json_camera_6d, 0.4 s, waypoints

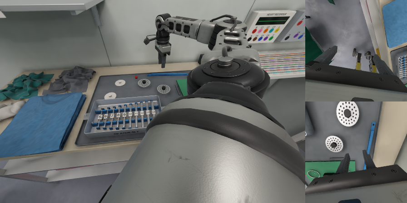R 55 -230 655, 2 67 75, -32 -70 64, 40. L -518 195 106, 0 67 74, 50 -64 58, 110. Base. Head -60 48. Camera 466, 0 -67 -74
{"right": {"position": [0.055, -0.230, 0.655], "rotation": [-0.947, 0.252, -0.199, -0.321, -0.703, 0.635], "gripper": 0.040}, "left": {"position": [-0.518, 0.195, 0.106], "rotation": [-0.867, -0.370, 0.334, 0.499, -0.644, 0.580], "gripper": 0.110}, "base": [0.000, 0.000, 0.000], "head": [-1.047, 0.836]}

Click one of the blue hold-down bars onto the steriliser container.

{"right": {"position": [0.122, -0.281, 0.702], "rotation": [-1.000, 0.020, -0.016, -0.025, -0.743, 0.669], "gripper": 0.040}, "left": {"position": [-0.518, 0.195, 0.106], "rotation": [-0.867, -0.370, 0.334, 0.499, -0.644, 0.581], "gripper": 0.110}, "base": [0.000, 0.000, 0.000], "head": [-1.047, 0.836]}
